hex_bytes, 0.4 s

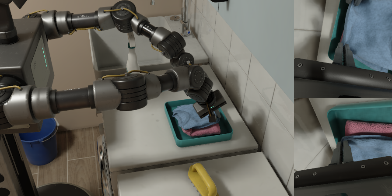R 246 917 1081, 39 86 32, -86 47 -22, 5. L 218 918 1182, 49 87 -9, -86 46 -22, 4. Base. Camera 995, -2 61 80, 100 3 0

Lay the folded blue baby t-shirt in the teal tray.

8358348D77CB807803FFF7D883F8E37DC7F47FFFFF800800800
